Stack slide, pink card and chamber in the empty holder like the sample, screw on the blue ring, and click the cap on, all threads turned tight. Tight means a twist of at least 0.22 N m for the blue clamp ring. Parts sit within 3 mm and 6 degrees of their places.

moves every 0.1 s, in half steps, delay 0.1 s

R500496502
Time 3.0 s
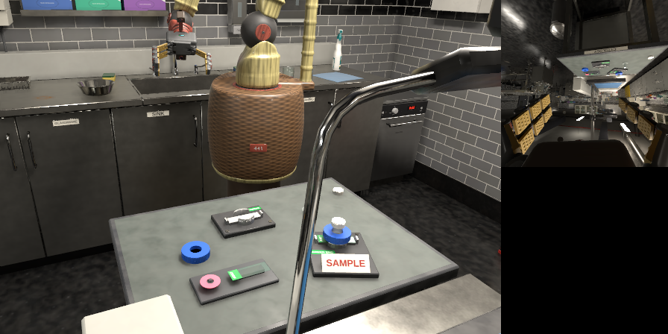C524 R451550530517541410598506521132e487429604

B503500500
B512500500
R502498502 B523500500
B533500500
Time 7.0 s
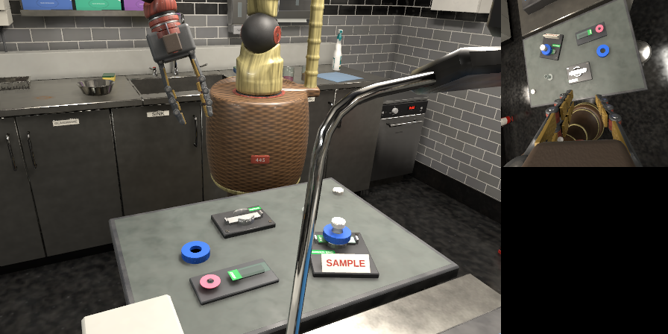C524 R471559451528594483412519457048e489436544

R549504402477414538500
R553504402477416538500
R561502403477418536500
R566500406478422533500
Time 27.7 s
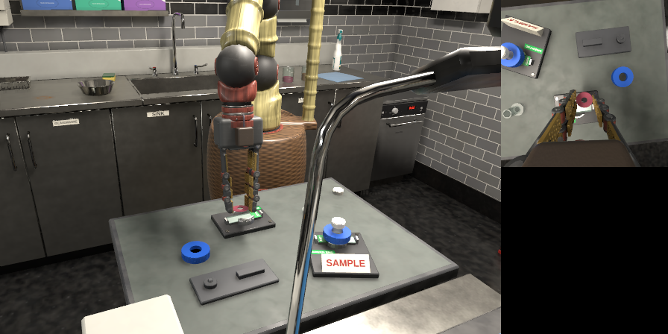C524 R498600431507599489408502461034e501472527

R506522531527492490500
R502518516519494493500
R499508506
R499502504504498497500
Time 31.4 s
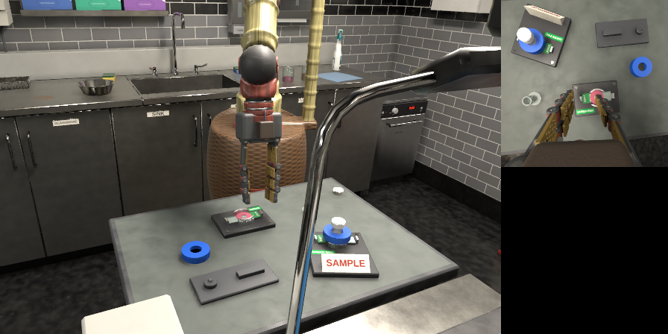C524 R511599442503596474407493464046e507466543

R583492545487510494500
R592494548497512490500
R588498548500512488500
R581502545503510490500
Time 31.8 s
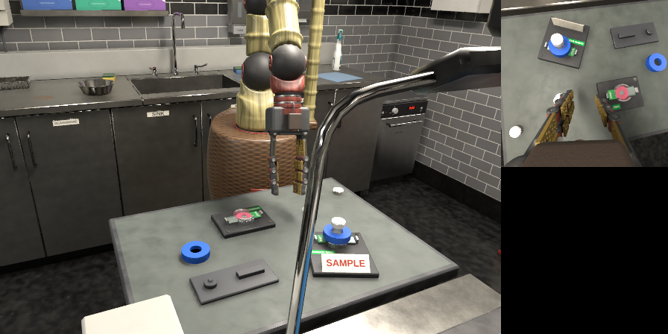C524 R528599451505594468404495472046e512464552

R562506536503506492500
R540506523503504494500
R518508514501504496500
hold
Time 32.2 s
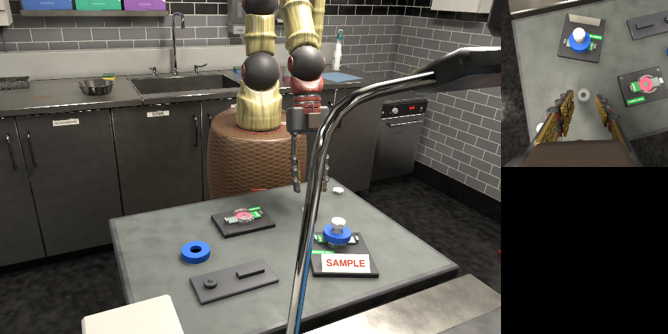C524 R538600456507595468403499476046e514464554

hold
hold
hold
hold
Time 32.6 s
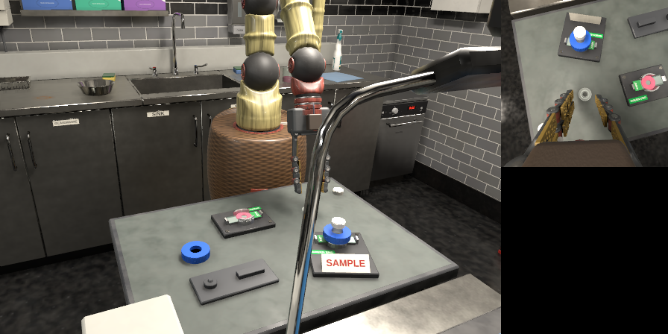C524 R538601456507595468403500477046e514464554

hold
hold
R496498501
hold
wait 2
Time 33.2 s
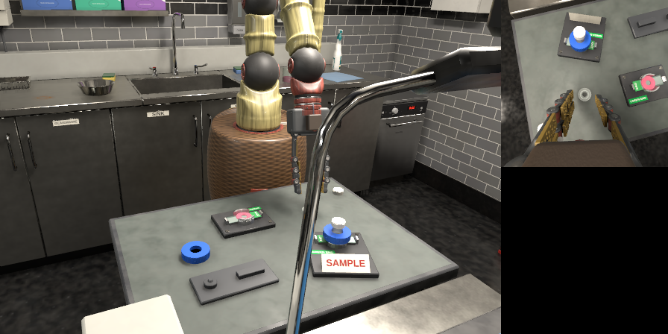C524 R538601456507595469403500477046e514464554

R498504500
R499514496
R501526492
R502532488
R501530490
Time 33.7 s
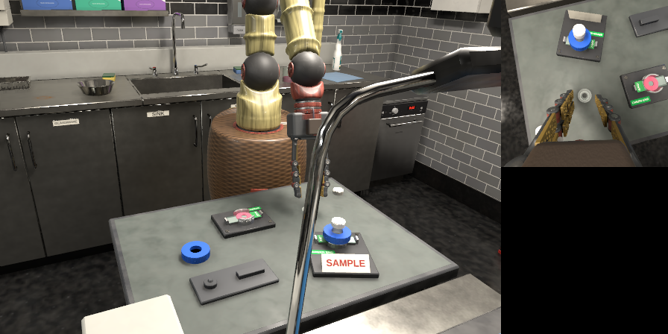C524 R538605454507595469403500477046e515466549

R499522494
R498508498
R498500502
hold
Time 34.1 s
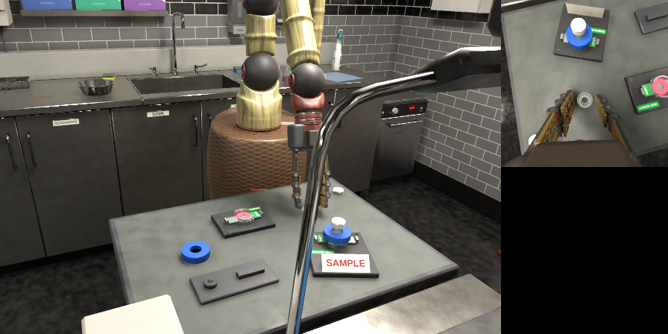C524 R538609453507595469403500477046e516467547

hold
hold
R498498500500500500471
hold
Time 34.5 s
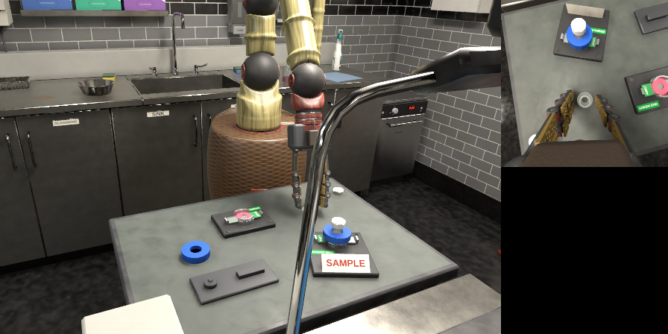C524 R539609453507595469403500477046e516467546

hold
hold
hold
hold
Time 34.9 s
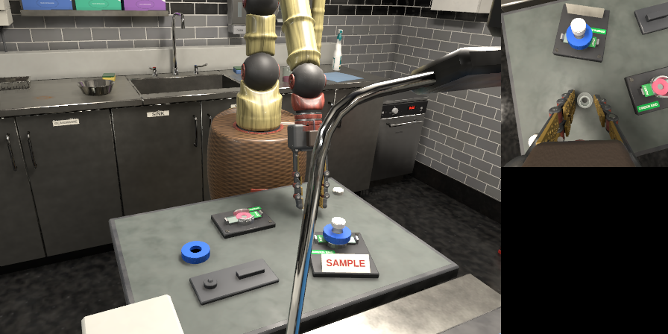C524 R538609453507595469403500477033e516467546

R498496502
hold
hold
hold
R498490502
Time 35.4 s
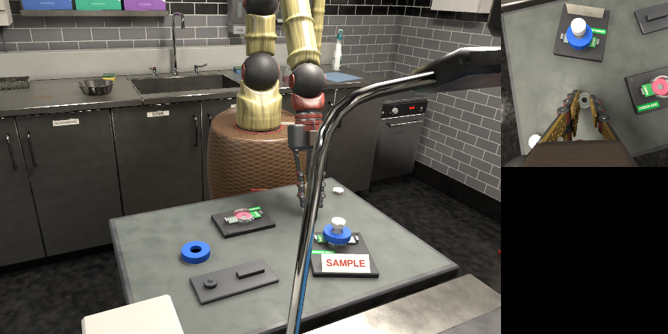C524 R539609453507595469403500477021e516467546

R498480502
R494464501500502498500
R486450500502506498500
R466444491502510498500
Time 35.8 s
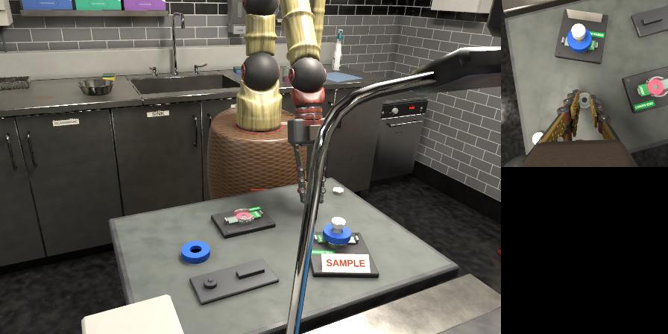C524 R538603453507595469402500478021e514465550

R441450480500514498500
R419466471500518500500
R406482465498518502500
R400492462499518504500
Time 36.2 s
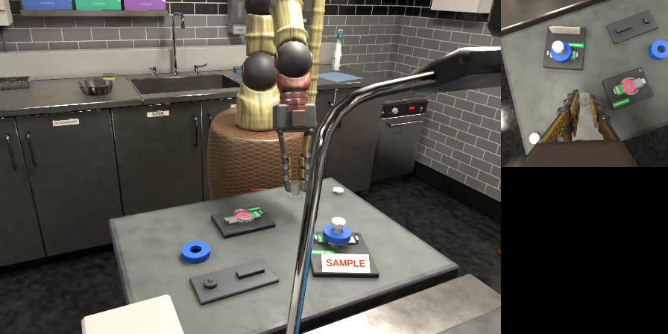C524 R524596447505595468401501489021e510463551

R398498462499518504500
R402502465499518504500
R413506470498518502500
R434512479500514502500
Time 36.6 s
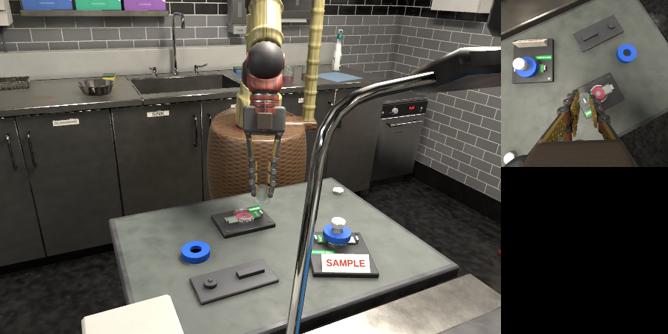C524 R505597439500595468400500501021e506465545

R460516487500510500500
R481514495
R494506499
hold
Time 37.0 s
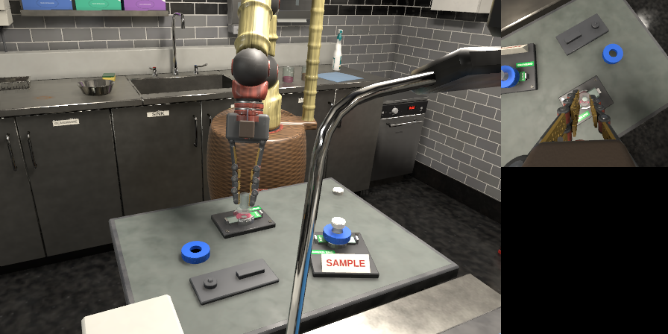C524 R499600437498595468400500505021e504467542

hold
hold
R498506502
R498514502
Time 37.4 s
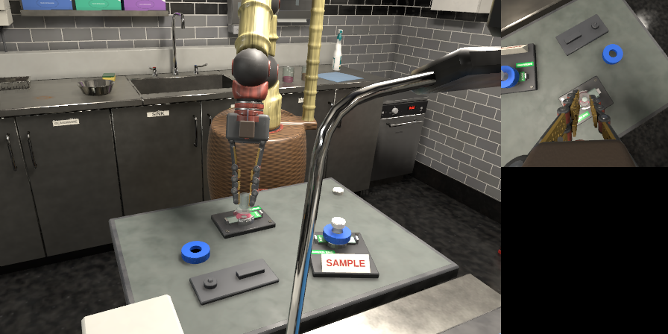C524 R500601437498595468400500505021e504467541

R498518502
R498514502
R498508502
hold
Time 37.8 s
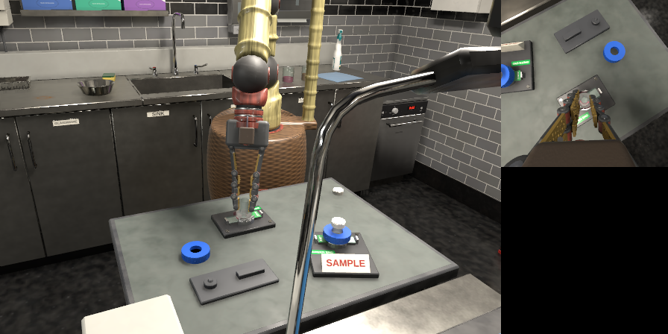C524 R499604437498595468400500505021e504468540

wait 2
R498498502500500500540
R498498502500500500540
R498498502500500500540
R498498502500500500540
R498498502500500500540
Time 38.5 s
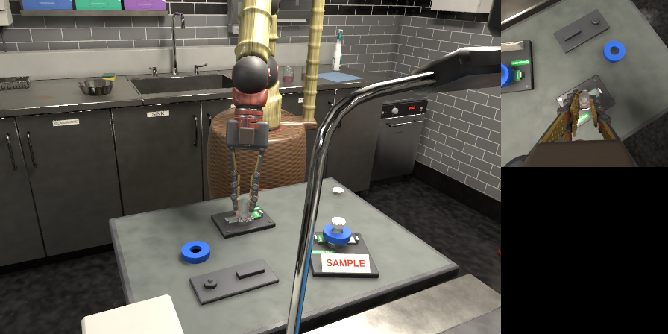C524 R499604438498595468400500505026e504468540

R500496502500502500540
R500496502500502500540
R500496502500500500534
hold
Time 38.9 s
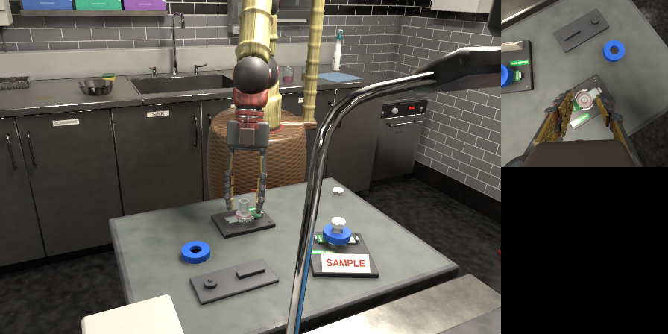C524 R500604438498595468400499506060e504468540

hold
hold
hold
R498494500
R498484502
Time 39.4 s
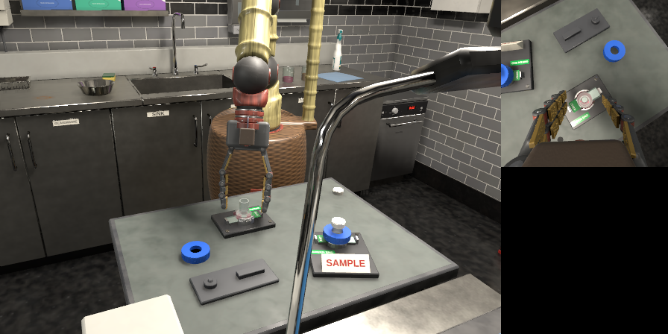C524 R499604438498595468400499505076e504468540

R498472502
R496456503498494502500
R493446495499484506500
R478446471500462514500
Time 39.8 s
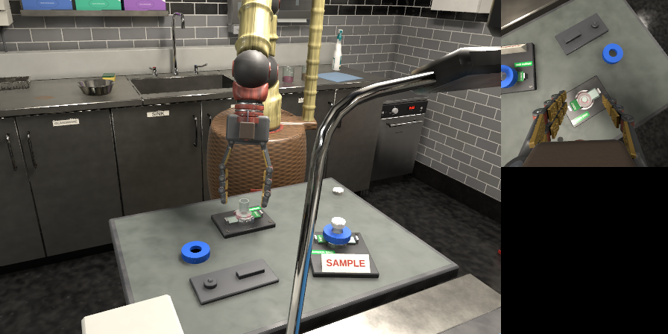C524 R499598437498595467400498503076e504465543

R458456445501442522500
R441476423502430526500
R435488412502428528500
R433502412506428527500
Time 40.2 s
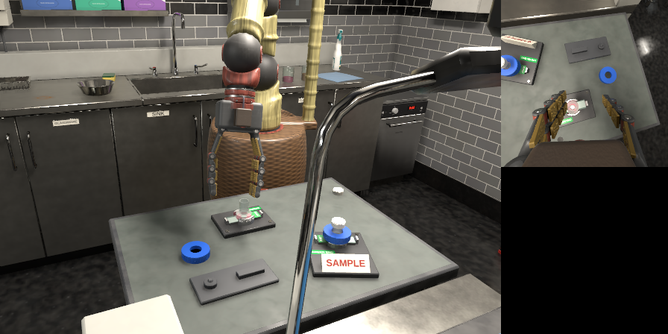C524 R491591425497594467408485463076e501468535

R436512416512428527500
R446532431523428521500
R458548447532432514500
R475554469537440507500
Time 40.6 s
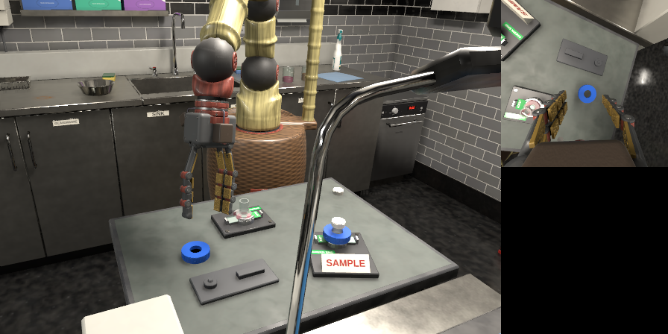C524 R479596409497597477441480422076e495479515

R488548488535448503500
R498534498524464501500
R501520504514480500500
R501506506506492499500
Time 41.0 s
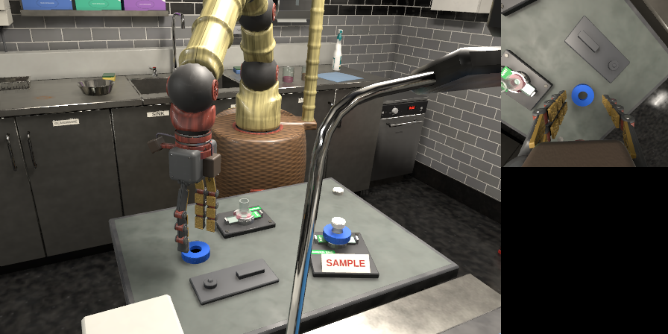C524 R477606406500600499469499405076e492490502

R501500504
hold
hold
hold
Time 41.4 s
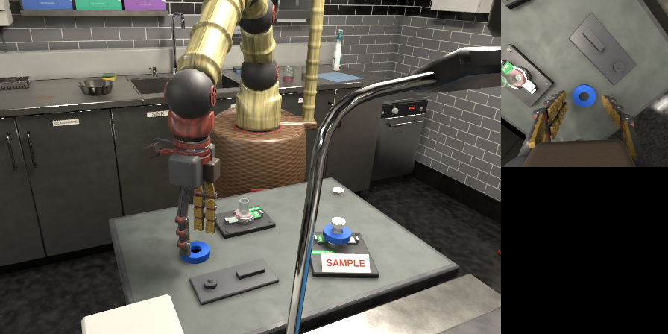C524 R477607406500600500471500404076e492491502

hold
hold
R505496503
hold
hold
